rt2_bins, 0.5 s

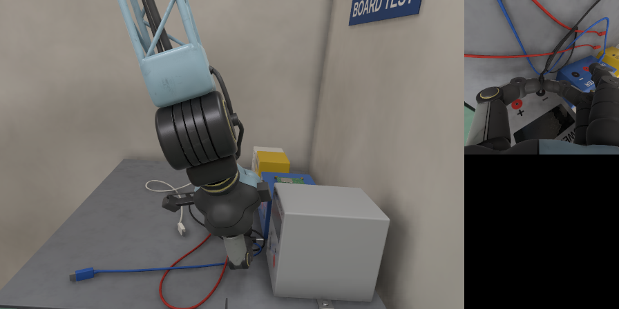R 765 -303 53, 53 25 -81, 48 70 53, 3, tips 0 -14 158, 30 94 177, 0 12 160, -30 107 171. Camera 413 -744 378, 55 79 -29, 83 -55 7

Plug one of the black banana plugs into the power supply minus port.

0 130 127 127 128 126 128 255 128 126 129 128 128 128 128 130 129 128 128 128
